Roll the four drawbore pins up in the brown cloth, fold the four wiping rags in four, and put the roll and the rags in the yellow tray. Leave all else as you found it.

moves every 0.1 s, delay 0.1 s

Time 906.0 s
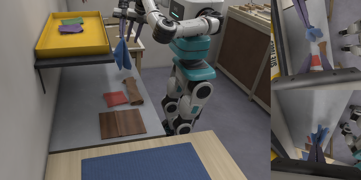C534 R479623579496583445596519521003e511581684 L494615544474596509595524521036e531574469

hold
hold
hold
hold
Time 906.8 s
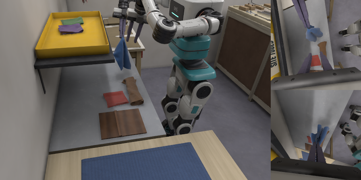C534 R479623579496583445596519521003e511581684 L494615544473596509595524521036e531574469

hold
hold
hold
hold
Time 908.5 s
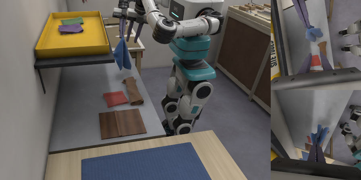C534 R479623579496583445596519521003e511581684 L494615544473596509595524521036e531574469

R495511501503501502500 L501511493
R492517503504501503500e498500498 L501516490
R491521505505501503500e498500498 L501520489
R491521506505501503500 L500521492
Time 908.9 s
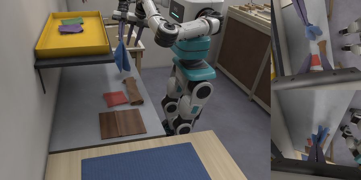C534 R476629580492586449596521521003e510581683 L495620541474596509595524521036e532577467

R492522508505502503500 L499522496500500499500
R492521511505502503500 L497523499
R492520513505501503500 L496523501500500499500
R492520514504501503500 L496522501501500498500
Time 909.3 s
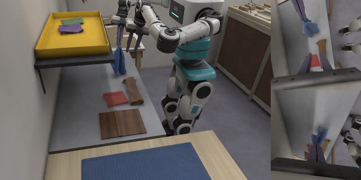C534 R473637583488588455595523520003e510583682 L494629539474596509595523521036e535583464

R493520515504501502500 L496522501
R493519516504501502500 L496522502500500499500
R494519516504501501500 L495521502500500498500
R494519516504501500500 L494520504501500498500
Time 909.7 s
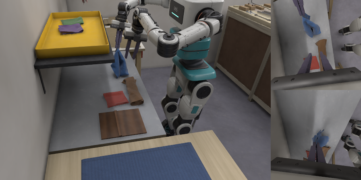C534 R469647590484591461595525521003e512585684 L492640540477597510596521521036e535588465

R495519516504501500500 L494520504501500498500
R495518516504501499500 L494519505500500498500
R495518517504501499500 L494519506500500498500
R495519517504501499500 L493519508501500498500
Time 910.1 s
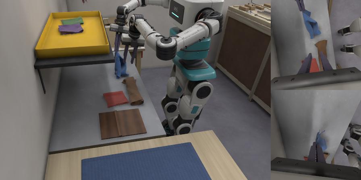C534 R467655597485593467595523521003e513586685 L489649542481598510596517521036e534592467

R496518517504501499500 L492518508501500498500
R496517516504501499500 L493518508501500498500e495504509
R496517516504501498500 L493519509501500498500e495505510
R496517516503501497500 L491518510500500498500
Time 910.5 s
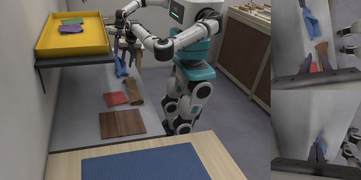C534 R465663604486595473596520521003e514588686 L486657545484598511597513521036e532596471

R496517515503500497500 L491518510500500498500
R496517515503500497500 L491518511501500498500
R496516514503500497500 L490518512501500497500
R496515515503501497500 L489518513501500497500
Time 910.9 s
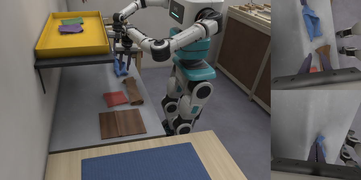C534 R463670611491597477597514521003e514590685 L482665550488599512597509521036e529599477

R497515515503501497500 L490517514501500498500
R498512511503500497500 L492513511500500499500
R498508507502500498500 L494508507500500499500
L497504504
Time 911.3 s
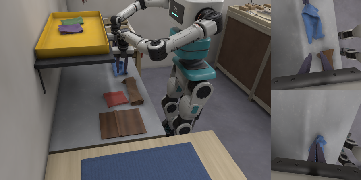C534 R462676617495598481597509521003e514591684 L478672555492599512598505521036e527602485

hold
hold
hold
L500502505501500500496
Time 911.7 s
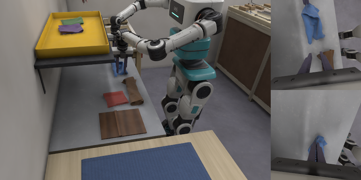C534 R462677617495598481597509521003e513591684 L478672556492599513598505521036e526603486

L499504511502500500489
L498506517502500500500
L498508520502500500483
L498508522503500499500
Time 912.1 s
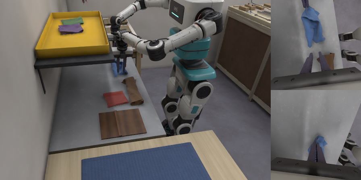C534 R462676617495598481597509521003e513591684 L477675562493599515598504521019e526604489

L498508521503500499493
L498508520503500500500
L497508520503500500497
L497508520503500499500
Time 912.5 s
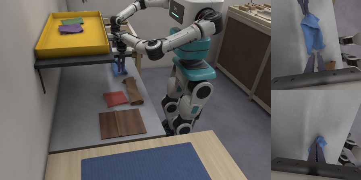C534 R462676617495598481597509521003e513591684 L476678571494598519598502521008e525607496

L497509520503500499500
L497509518
L498509514502500500500
L499509508
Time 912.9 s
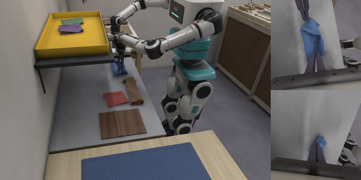C534 R462676617495598481597509521003e513591684 L475682579495597523598500521008e524609504

L499509503501500501503
L500509502500500501503
L500509501500500500503
L499507501500500500503
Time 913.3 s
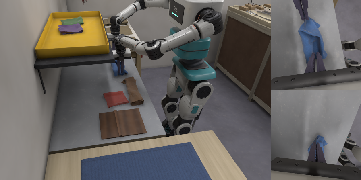C534 R462676617495598481597509521003e513591684 L475686580495597524598500521008e525611506

L499504500500500500495
L500502499500500500494
hold
hold
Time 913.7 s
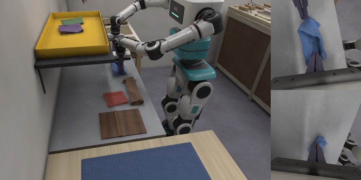C534 R462676617495598481597509521003e513591684 L474688581495597524598500521000e525612507

L500500500500499500506
hold
L500500500500500500500
hold
hold
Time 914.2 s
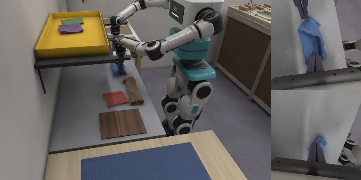C534 R462676617495598481597509521003e513591684 L474688581495597524598500521002e525612507

L500500500500500500513
hold
hold
hold
L500500500500500500513
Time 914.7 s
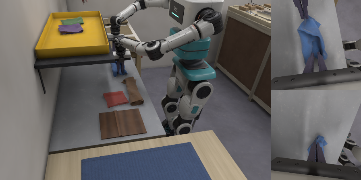C534 R462676617495598481597509521003e513591684 L474688581495597524598500521015e525612507

hold
hold
hold
L500500500500500500512
hold
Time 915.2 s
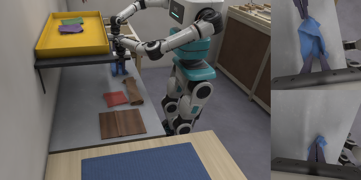C534 R462676617495598481597509521003e513591684 L474688581495597524598500521028e525612507

hold
hold
L499500500500500500513
hold
hold
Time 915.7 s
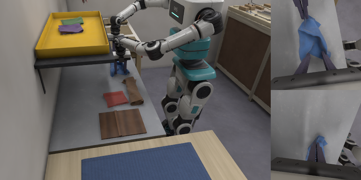C534 R462676617495598481597509521003e513591684 L474688581495597524598500521050e525612507

hold
L500500500500500500513
hold
hold
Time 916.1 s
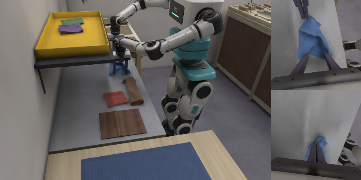C534 R462676617495598481597509521003e513591684 L474688581495597524598500521066e525612507

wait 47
L500500500500500500512
hold
hold
hold
hold
hold
L500500500500500500513
